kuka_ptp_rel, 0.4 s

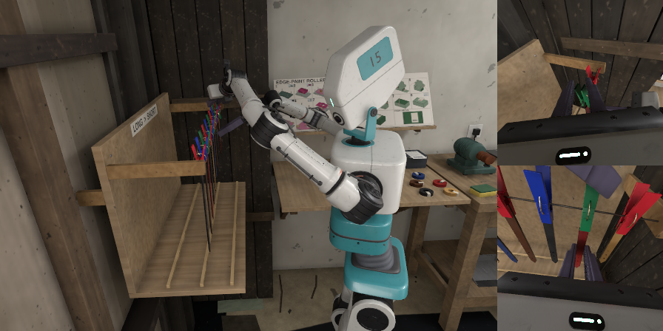R joints 96 48 -66 105 -115 69 39, 624 -161 1262, 81 29 -50, 34 -94 0, 17. L joints 125 -1 -94 49 -73 48 16, 648 -159 1388, 65 -60 -47, -67 -74 2, 27. Torso joints 399. Base. Camera 67 1027 1658, 32 -86 -39, -94 -33 -5

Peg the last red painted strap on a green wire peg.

R: PTP_REL {A1 1.80, A2 -1.35, A3 0.83, A4 -2.39, A5 1.56, A6 1.52, A7 -1.48}
R: GRIP(0.0)
L: GRIP(12.1)
